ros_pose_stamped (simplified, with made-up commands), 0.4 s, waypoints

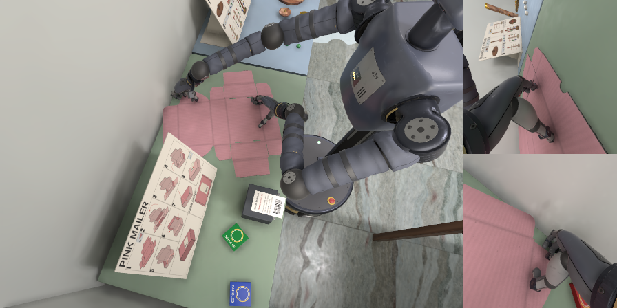R 711 -219 -1, -9 2 -100, 96 -25 -10, 31, tips 16 15 107, 16 79 107, 6 43 74, -10 40 66, -22 39 60. L 381 -122 11, 59 0 -81, -5 100 -3, 96, tips 11 15 122, 16 -104 124, 4 -106 125, -12 -107 122, -28 -104 102. Base. Camera 546 470 973, -3 -38 -92, -100 6 1
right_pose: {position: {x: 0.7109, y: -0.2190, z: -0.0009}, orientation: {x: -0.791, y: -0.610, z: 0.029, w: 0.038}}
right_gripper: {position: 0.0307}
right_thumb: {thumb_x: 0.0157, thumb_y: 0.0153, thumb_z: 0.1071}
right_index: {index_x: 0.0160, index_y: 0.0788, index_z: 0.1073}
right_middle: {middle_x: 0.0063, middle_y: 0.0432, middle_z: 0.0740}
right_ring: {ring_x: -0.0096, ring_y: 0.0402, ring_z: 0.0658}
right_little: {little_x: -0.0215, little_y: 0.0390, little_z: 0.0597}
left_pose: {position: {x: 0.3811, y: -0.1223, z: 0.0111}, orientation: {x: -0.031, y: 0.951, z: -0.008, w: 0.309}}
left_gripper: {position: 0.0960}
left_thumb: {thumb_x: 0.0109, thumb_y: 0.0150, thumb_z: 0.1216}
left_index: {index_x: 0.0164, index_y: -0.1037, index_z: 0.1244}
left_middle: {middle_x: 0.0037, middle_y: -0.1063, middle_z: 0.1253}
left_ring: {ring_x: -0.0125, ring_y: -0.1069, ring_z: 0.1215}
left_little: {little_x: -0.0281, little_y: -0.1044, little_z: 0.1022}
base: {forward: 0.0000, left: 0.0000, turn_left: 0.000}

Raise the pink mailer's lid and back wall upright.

right_pose: {position: {x: 0.7002, y: -0.2162, z: -0.0038}, orientation: {x: -0.793, y: -0.606, z: 0.032, w: 0.042}}
right_gripper: {position: 0.0196}
right_thumb: {thumb_x: 0.0156, thumb_y: 0.0151, thumb_z: 0.1068}
right_index: {index_x: 0.0155, index_y: 0.0775, index_z: 0.1079}
right_middle: {middle_x: 0.0063, middle_y: 0.0432, middle_z: 0.0734}
right_ring: {ring_x: -0.0097, ring_y: 0.0402, ring_z: 0.0651}
right_little: {little_x: -0.0214, little_y: 0.0390, little_z: 0.0598}
left_pose: {position: {x: 0.3893, y: -0.1185, z: -0.0065}, orientation: {x: -0.025, y: 0.953, z: 0.007, w: 0.300}}
left_gripper: {position: 0.0906}
left_thumb: {thumb_x: 0.0250, thumb_y: 0.0075, thumb_z: 0.1249}
left_index: {index_x: 0.0304, index_y: -0.1057, index_z: 0.1244}
left_middle: {middle_x: 0.0040, middle_y: -0.1062, middle_z: 0.1253}
